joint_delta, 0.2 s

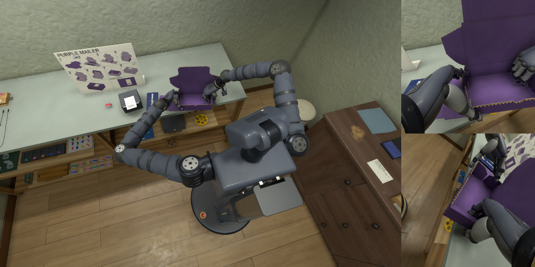R joints 116 8 -146 81 -12 29 121, 571 -26 822, -4 -13 -99, 26 96 -13, 17, tips 14 29 123, 20 61 123, 4 62 123, -12 64 120, -27 67 109. L joints 69 59 -80 102 68 -32 56, 599 176 852, 6 -56 -83, -99 4 -10, 96, tips 15 15 122, 21 -105 124, 3 -108 124, -12 -108 121, -28 -106 101. Torso joints 589. Base. Camera -113 254 1810, 42 -14 -90, -27 -96 2

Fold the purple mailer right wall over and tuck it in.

R501499500499500502501509t501497500i501513503m500502501r500501501l500500500 L500499499496517504489495t500499501i482486488m513525502r500500500l500500500 B500500500
